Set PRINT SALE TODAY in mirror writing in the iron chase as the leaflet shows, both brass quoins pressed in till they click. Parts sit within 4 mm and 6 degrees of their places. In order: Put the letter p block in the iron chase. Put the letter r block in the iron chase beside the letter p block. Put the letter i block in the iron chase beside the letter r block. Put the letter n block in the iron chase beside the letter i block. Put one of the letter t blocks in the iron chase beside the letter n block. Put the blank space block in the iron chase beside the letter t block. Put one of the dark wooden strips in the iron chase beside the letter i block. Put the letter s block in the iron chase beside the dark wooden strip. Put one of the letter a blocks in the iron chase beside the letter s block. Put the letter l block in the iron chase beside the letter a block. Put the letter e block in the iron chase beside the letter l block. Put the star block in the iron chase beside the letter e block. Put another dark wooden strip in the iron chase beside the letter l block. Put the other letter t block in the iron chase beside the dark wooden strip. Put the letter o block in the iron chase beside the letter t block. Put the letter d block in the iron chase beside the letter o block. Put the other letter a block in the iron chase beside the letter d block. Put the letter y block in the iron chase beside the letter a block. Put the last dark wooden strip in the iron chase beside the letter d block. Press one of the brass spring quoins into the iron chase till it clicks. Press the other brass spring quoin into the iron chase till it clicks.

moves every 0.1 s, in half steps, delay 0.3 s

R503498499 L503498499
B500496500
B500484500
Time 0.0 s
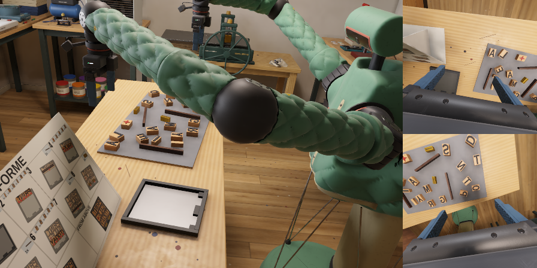C529 R505592607500600500519500598110e604556685 L436601476500600500519500598110e525562387

B500470500
B500458501
B500451501
B499450500
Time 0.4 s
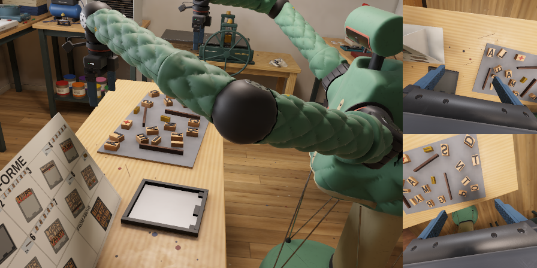C529 R506592610500600501519499598110e604556688 L436601478500600501519499598110e526562389

B499456500
B500468500
B500482500
L499500488
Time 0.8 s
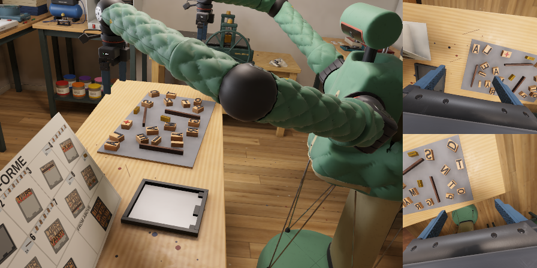C529 R510593632500600499519501598110e608556706 L441601500500600499519501598110e530562408

hold
hold
hold
hold
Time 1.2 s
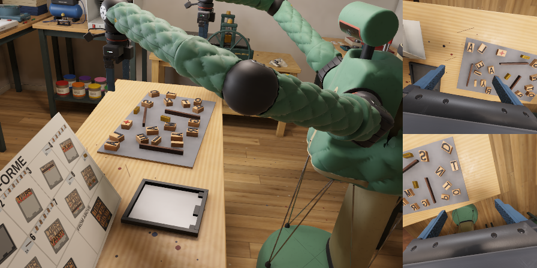C529 R511592636500600500519500598110e608555714 L442601504500600500519500598110e532563415

hold
hold
hold
R497496510 L513496511
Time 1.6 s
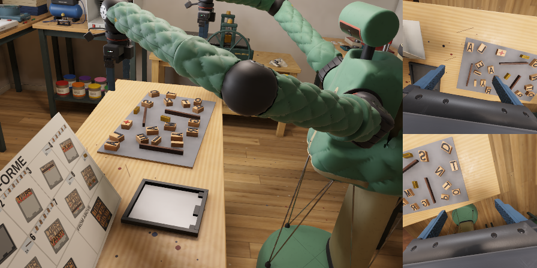C529 R511593637500600500519500598110e609556715 L442601505500600500519500598110e531562416

R491498527500502500500 L524494527500502500500
R478498554500504500500 L543494554500506500500
R468498575500506500500 L559494575500508500460e484492532
R460498596500510500500e497514505 L572496593500508500460e483486540
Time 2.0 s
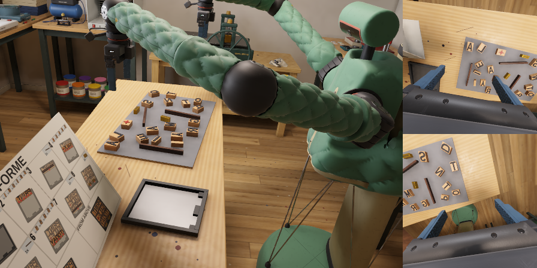C529 R510592638500600500519500598110e609556715 L443601506500600500519500598110e531562416

R457498606500512500500e496514505 L578496600500510500460e480486546
R454496609501512503500e490514502 L581498604500512500468e477488551
R450498611501512503500e485514499 L582498605500512500500e476488557
R451496610502512501500e478512494 L582498602501512498500e475488561
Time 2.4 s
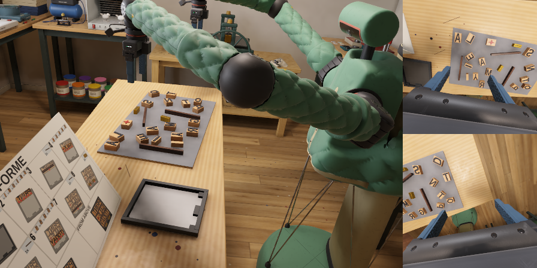C529 R503593655501600500525500597110e611559717 L456600523500600500524500597076e530560420

R452496608502512501500e471510490 L582498602503512499500e475488566
R454496600502510501500e468508489 L580496601503512499500e476488568
R458496595502510501500e464508487 L582496602501512498500e474488576
R466496579502508501500e465506485 L581496599500512500500e477488580
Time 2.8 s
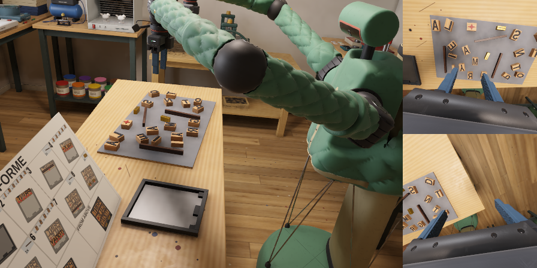C529 R492593679501600499533501594110e611562718 L472600545500600499533501594055e527555430

R473496560502506501500 L581500599502512501500e478492583
R480494541 L582514600502514501500e476498586
R489494523502502501500 L572534589501512498500e473508583
L557570570501512498500e470528570
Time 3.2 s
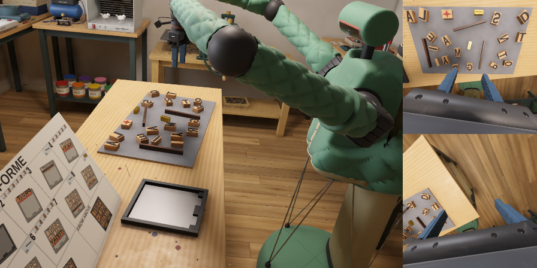C529 R484593698501600499539501592110e608563717 L489600567500600499541501591055e524551443

R500496500 L541600549501512498500e467546555
L530618535502512501500e466558543
L526622528502512501500e466562543
L524618525502510501500e469564541
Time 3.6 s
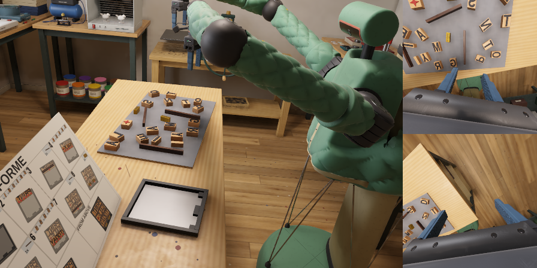C529 R481593703500600500540500592110e605563716 L503611585500600499549501587055e520551458

L522612524500508500500e470564543
L521596521500508500500e474558539
R502496496 L514576516500506500500e480548532
L511548510502504501500e486536524
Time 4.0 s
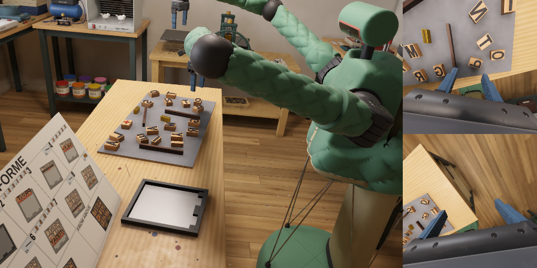C529 R481593703500600500540500591110e605563716 L508637591500600500556500583055e514561465

L509530504e489526517
L504512500e494516513
hold
hold
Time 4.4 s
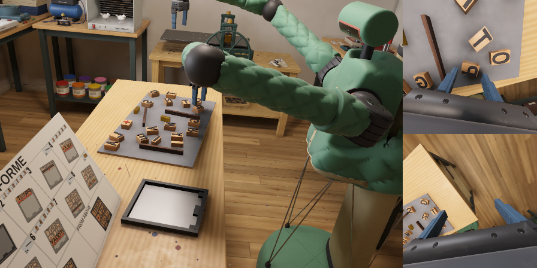C529 R481593703500600500540500591110e606563716 L510651595500600500559501581055e511569471

hold
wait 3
R504492495 L504496497
L504494497
R504492495
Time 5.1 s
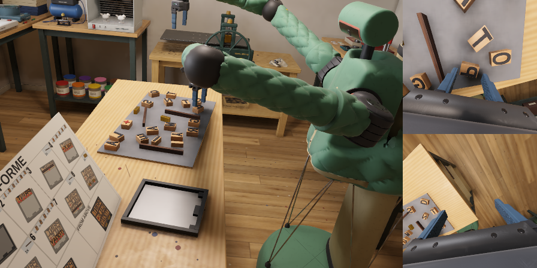C529 R481593703500600500540500591110e605563716 L511653595500600500559500581055e510570471

hold
hold
L501498498
L499504497501502498500
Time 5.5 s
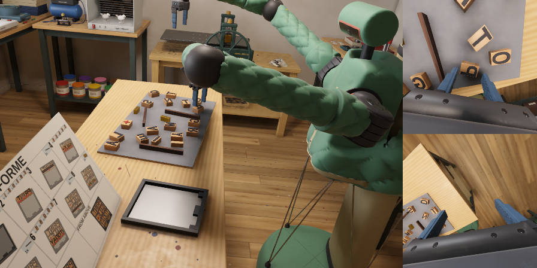C529 R482592703500600500540500591110e606563716 L511652595500600500559500581055e510570471

L500508496
L500514496
L501516498
L501514498
L501506498
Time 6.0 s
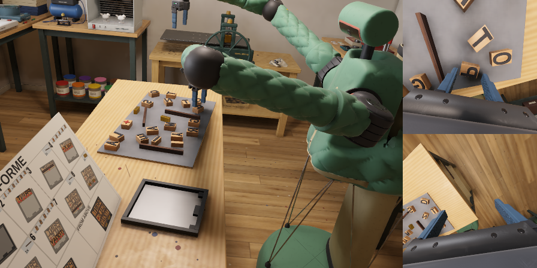C529 R482592703500600500540500591110e606563716 L510653595501600500560500580055e510571471

L501502498
hold
L502498496500500500483
hold
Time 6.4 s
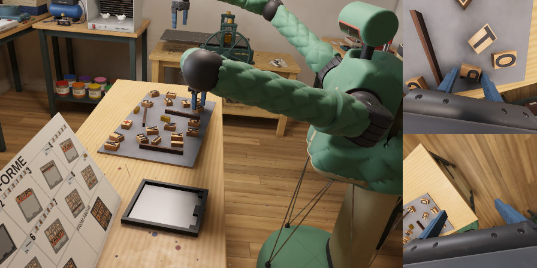C529 R482592703500600500540500591110e606563716 L510657595501600500560500580055e509573471

hold
hold
hold
hold
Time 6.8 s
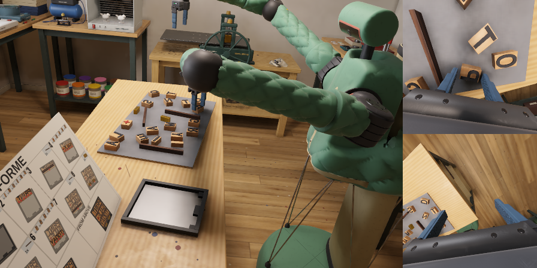C529 R482592703500600500540500591110e606562716 L510657594501600500560500580053e509573471

L503496499500500500493
hold
L501498498502500501504
L501498498
L502498496500500500500
hold
